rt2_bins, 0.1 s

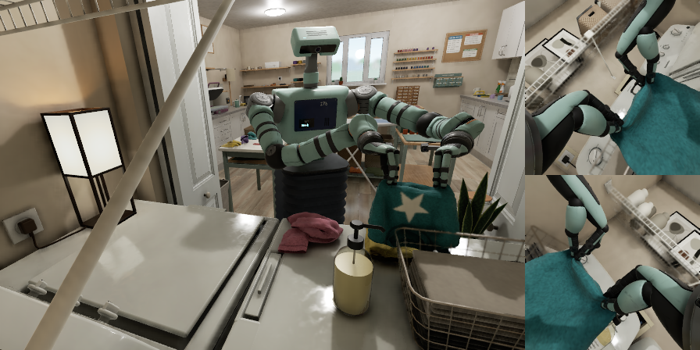R 634 4 224, 56 -11 -82, 82 -3 57, 0, tips 13 33 105, 17 45 106, 4 46 105. L 678 94 225, 42 -38 -82, -49 67 -56, 0, tips 11 -37 105, 19 -40 105, 3 -49 105. Base. Camera 1159 -363 470, -93 10 -35, 13 99 -6

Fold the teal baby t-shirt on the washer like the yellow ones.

0 132 127 125 128 127 125 255 128 128 128 128 128 128 128 128 128 132 126 126 127 125 126 255 128 128 128 128 128 128 128 128 128 128 128 128
